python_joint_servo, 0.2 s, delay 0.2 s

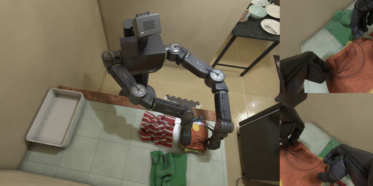R joints 93 -20 -100 47 61 -72 93, 610 187 949, 8 16 -98, 96 -28 3, 33, tips 13 17 104, 17 61 105, 4 62 105, -10 62 102, -24 63 92. L joints 90 44 -92 61 94 -63 1, 650 306 925, -22 -1 -98, -94 28 21, 0, tips 12 -33 105, 18 -43 106, 4 -42 106, -11 -39 103, -23 -40 92. Torso joints 672. Base. Camera 738 -148 1909, -45 10 -89, 17 99 2
right.servo_j([1.628, -0.343, -1.739, 0.812, 1.057, -1.259, 1.625])
right.gripper.move(0.033)
right.move_thumb(0.013, 0.017, 0.104)
right.move_index(0.017, 0.061, 0.105)
right.move_middle(0.004, 0.062, 0.105)
right.move_ring(-0.010, 0.062, 0.102)
right.move_little(-0.024, 0.063, 0.092)
left.servo_j([1.562, 0.772, -1.601, 1.073, 1.639, -1.096, 0.020])
left.gripper.move(0.000)
left.move_thumb(0.012, -0.033, 0.105)
left.move_index(0.018, -0.043, 0.106)
left.move_middle(0.004, -0.042, 0.106)
left.move_ring(-0.011, -0.039, 0.103)
left.move_little(-0.023, -0.040, 0.092)
torso.move(0.672)
base.move(0.000, 0.000, 0.000)

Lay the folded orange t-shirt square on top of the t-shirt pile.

right.servo_j([1.588, -0.384, -1.726, 0.710, 0.994, -1.250, 1.581])
right.move_thumb(0.013, 0.016, 0.104)
right.move_middle(0.003, 0.063, 0.105)
right.move_ring(-0.010, 0.063, 0.102)
right.move_little(-0.024, 0.064, 0.092)
left.servo_j([1.571, 0.772, -1.611, 1.074, 1.646, -1.095, 0.020])
left.move_thumb(0.016, -0.064, 0.088)
left.move_index(0.015, -0.023, 0.096)
left.move_middle(0.004, -0.033, 0.101)
torso.move(0.670)
